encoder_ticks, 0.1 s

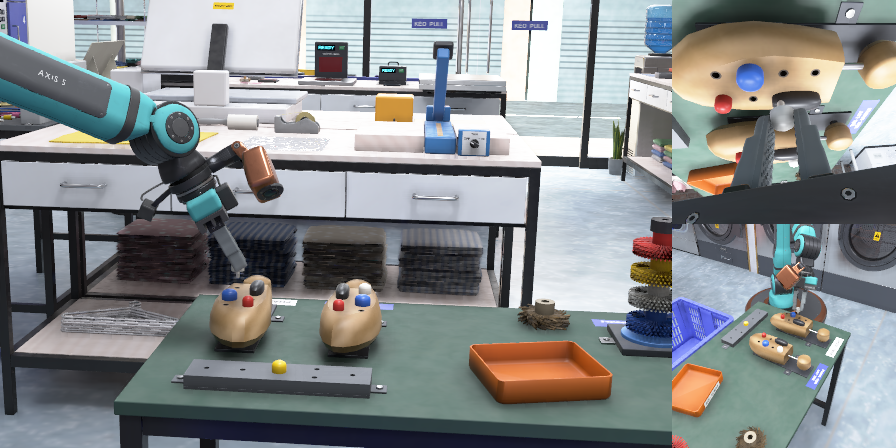R joints -39 -5 118 -19 42 37, 570 345 122, 47 10 -88, -22 98 -1, 18. Camera 788 -1028 489, -5 98 -22, 100 5 2
1609,1993,3394,1834,2526,2470,18

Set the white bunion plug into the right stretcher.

1573,2016,3389,1814,2516,2520,0
